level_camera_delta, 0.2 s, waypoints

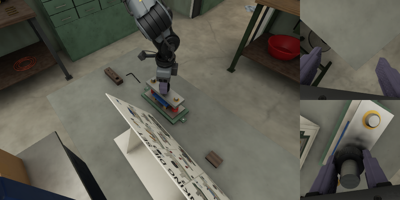R 34 505 457, 0 100 0, 19 0 98, 43. L 402 405 161, -14 99 -8, 27 11 96, 94. Base. Camera 627, -4 79 61, 100 5 0

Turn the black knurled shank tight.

R500500500500558500490 L500500500 B500500500
